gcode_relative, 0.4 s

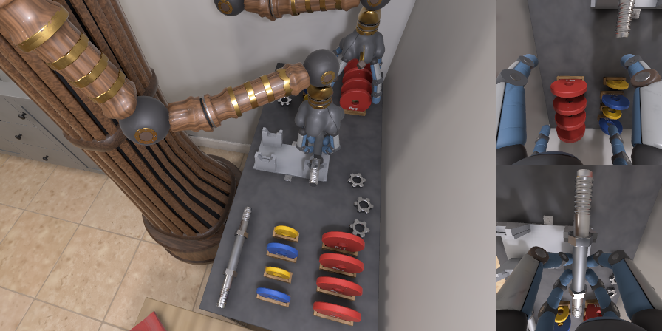R 597 -5 914, 10 -1 -100, 75 -66 8, 31, tips 0 -28 176, 25 5 175, 5 23 174, -25 -5 175. L 674 257 955, 0 -1 -100, -71 -71 0, 195, tips 0 110 179, 110 0 179, 0 -110 179, -110 0 179. Base. Camera 583 -547 1621, -21 50 -84, 96 26 -9

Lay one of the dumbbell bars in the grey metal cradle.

T1 G91 G1 X0.2 Y1.1 Z-6.6 A-0.2 B0.0 C0.5 S16.2
T1 M100 (index) 0.2 -3.4 0.1
T1 M100 (middle) -1.7 0.0 0.0
T1 M100 (ring) 0.1 1.4 0.9
T2 G91 G1 X-0.4 Y-0.3 Z0.4
